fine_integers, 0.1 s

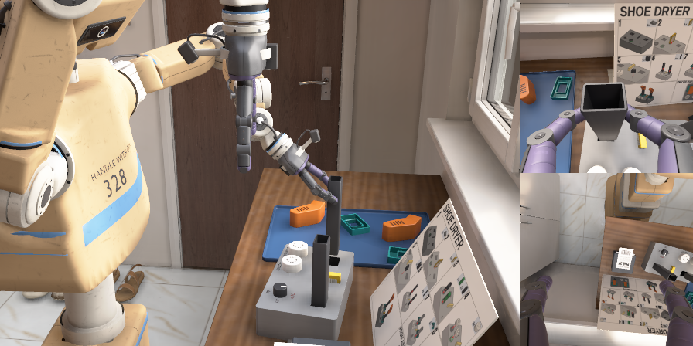R 342 -225 1364, 0 0 -100, 0 100 0, 126, tips 0 -74 146, 0 74 147. L 501 232 1080, 74 -17 -65, -17 -98 7, 33, tips 0 24 145, 0 -26 146. Base. Camera 395 -984 1626, -4 93 -38, 100 4 -1
34201,-22497,136354,-6,-31408,-5,12610,0,-7438,14612,0,7364,14673,50120,23153,108031,27332,-1855,12485,3302,0,2411,14514,0,-2551,14590,0,0,0

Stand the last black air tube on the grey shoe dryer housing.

34190,-22485,136361,-5,-31405,-20,12610,0,-7436,14613,0,7360,14675,50133,22711,106677,27350,-3076,12817,1837,0,-339,13338,0,1564,12588,1,-1,-1
